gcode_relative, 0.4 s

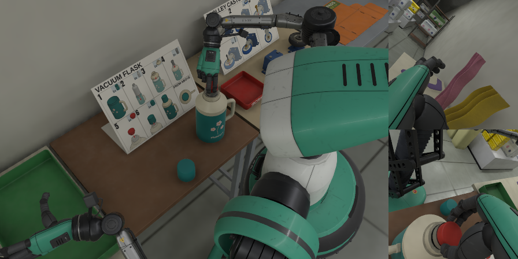R 377 -340 273, 2 -1 -100, -31 95 -2, 35, tips 14 22 124, 24 71 125, 5 73 125, -10 43 56, -22 42 51. L 540 380 404, 100 1 -3, 0 -99 -15, 96, tips 15 37 106, 21 -129 107, 4 -130 108, -12 -131 105, -31 -125 83. Base. Camera 22 471 1130, 29 -55 -78, -89 -46 -2

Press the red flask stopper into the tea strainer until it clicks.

T1 G91 G1 X0.3 Y0.0 Z-6.0 A0.0 B0.0 C0.0 S20.2
